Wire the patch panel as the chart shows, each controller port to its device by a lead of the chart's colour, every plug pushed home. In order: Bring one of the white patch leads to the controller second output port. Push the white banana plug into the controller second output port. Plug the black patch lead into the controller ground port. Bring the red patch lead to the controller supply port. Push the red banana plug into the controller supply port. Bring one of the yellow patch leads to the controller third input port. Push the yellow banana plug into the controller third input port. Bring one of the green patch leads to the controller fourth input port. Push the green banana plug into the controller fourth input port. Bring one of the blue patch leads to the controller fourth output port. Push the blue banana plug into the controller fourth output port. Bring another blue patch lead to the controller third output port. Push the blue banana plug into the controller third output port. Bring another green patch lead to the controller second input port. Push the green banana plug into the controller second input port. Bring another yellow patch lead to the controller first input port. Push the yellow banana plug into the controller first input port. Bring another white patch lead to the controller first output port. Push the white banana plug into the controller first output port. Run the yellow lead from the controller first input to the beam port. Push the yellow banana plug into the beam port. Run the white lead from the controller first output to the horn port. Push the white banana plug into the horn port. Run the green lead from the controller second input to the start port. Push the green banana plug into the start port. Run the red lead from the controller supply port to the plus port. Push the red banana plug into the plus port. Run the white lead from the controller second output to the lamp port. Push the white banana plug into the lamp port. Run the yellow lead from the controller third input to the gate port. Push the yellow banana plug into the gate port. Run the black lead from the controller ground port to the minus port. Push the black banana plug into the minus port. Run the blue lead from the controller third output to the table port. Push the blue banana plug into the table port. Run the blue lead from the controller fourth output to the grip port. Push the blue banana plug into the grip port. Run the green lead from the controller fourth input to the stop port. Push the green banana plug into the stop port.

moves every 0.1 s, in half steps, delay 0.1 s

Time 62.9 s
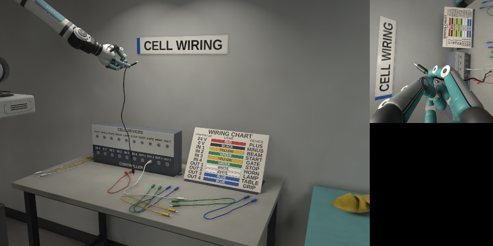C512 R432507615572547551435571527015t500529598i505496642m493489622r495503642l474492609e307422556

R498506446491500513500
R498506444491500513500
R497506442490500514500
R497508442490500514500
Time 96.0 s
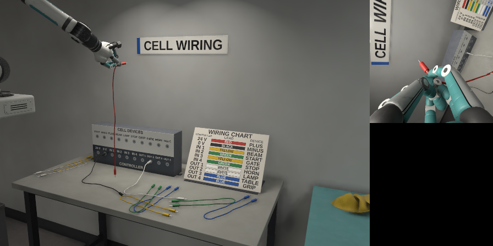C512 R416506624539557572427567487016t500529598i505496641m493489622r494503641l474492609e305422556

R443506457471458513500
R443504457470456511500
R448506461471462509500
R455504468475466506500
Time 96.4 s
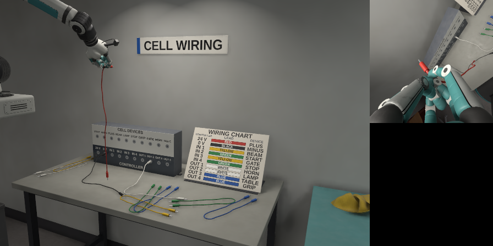C512 R405507616516572567430556457016t500528598i505496641m493489622r494503641l474492609e304422556

R456504472476468505500r510492491
R456504472476468503500
R454504472477468501500
R465518481484476501500
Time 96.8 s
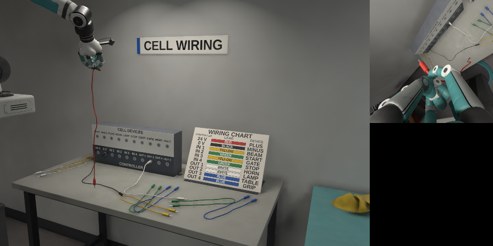C512 R395509609500584555441545433016t500528598i505496641m493489622r494503641l474492609e302422556

R482544495i490507491
R489568520502502501500i490508491
R487580552506508500500
R477582576506510500500i490509491
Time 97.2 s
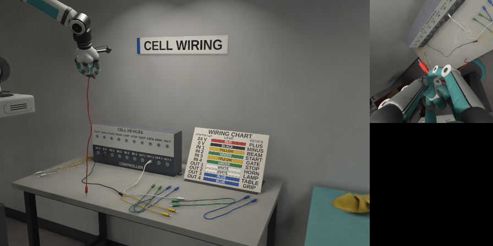C512 R390520610497585552445542428016t500529598i505496641m493489622r494503641l474492609e303422556

R470574593506510500500i490510491
R468566600508510500500
R466562602508510500500i491511491
R463564599508512498500i491511491
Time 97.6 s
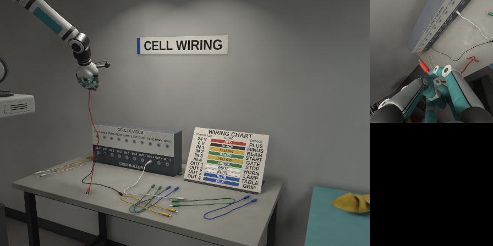C512 R383538634501583556439545435016t500528598i506497641m493489622r495504641l474492609e314422560

R460566596508512498500i491512491r509491491
R459566584508510500500i490510491
R460560567508508500500i490508491r508491491
R462556553508508498500i488503491r508491491
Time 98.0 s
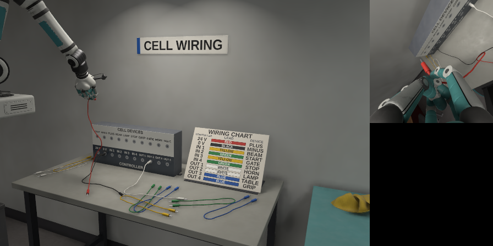C512 R375552652506580559435548441015t500529598i506500640m493489622r496504641l474492609e323424571

R460554541506508498500i488502491r508491491
R461552531506506500500
R461552524506506500500r509492491
R461554522504506499500i489504491
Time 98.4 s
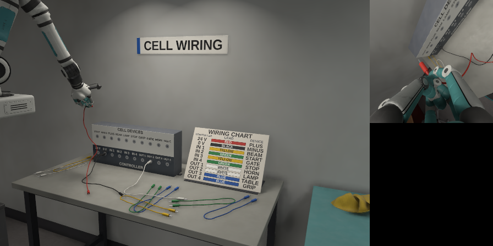C512 R366564660509578562432550447016t500528599i505498639m493489621r494502640l474492609e328428582

R460558521504506499500
R460564521506506498500
R460572521506508498500i489505491r510493491
R461588522506510498500
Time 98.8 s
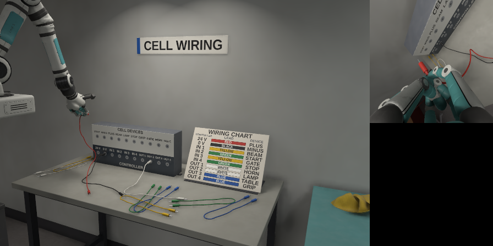C512 R358579665513576564430553451016t500529598i504497639m493489622r494501639l474492609e332435597

R464604526508510498500
R473612527508510498500
R480614525508510500500
R487614525508510500500
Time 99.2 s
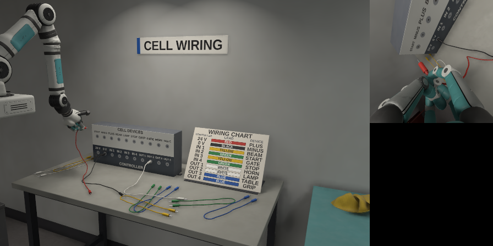C512 R352600671518573566428555458016t500528598i504497639m493489622r494501639l474492609e335450615

R492616530508510498500
R499614538508510498500
R507610544506510498500
R515596550506508498500
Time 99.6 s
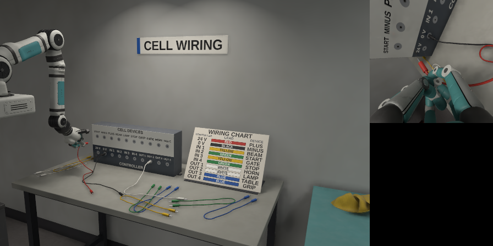C512 R351625679524570568426558466016t500529598i504497639m493489622r494501639l474492609e336476634

R521578554504506499500
R521554548
R517532535
R512514517
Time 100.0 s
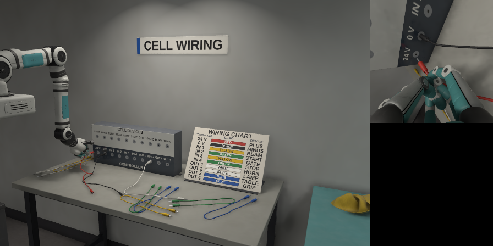C512 R355641690527568568425559470016t500528598i504497639m493489622r494501639l474492609e335496639

hold
hold
hold
hold
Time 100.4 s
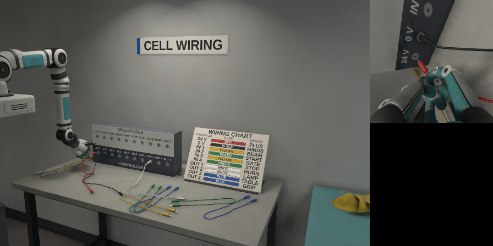C512 R356642691527568568425559470016t500528598i504497639m493489622r494501639l474492609e336498640

hold
hold
hold
hold
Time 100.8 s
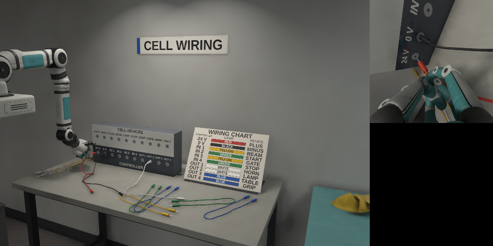C512 R356642692527568568425559470016t500529598i504497639m493489622r494501639l474492609e336498640

hold
hold
hold
hold
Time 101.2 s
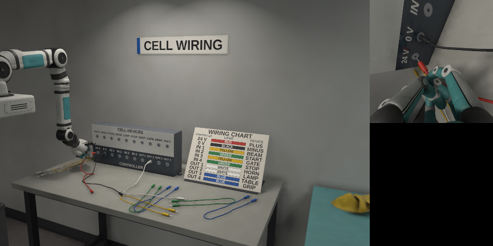C512 R356642692527568568425559470016t500528598i504497639m493489622r494501639l474492609e336498640

hold
hold
R506500505498494501500
R509502510496488501500
